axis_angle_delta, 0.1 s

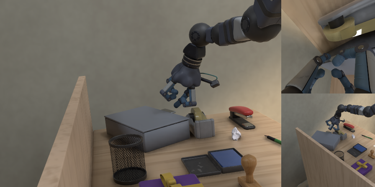R 584 190 83, 33 30 -89, -42 89 15, 7, tips 0 0 147, 23 0 108, 0 23 108, -23 0 108. Camera -544 407 366, 98 -9 -20, -11 -99 -10

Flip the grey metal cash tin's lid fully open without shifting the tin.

position: -0.7 0.9 -2.2; rotation: 0.87 0.48 -0.13 4.3; gripper: 0.7; index: 0.0 0.0 0.0; middle: 0.0 0.0 0.0; ring: 0.0 0.0 0.0
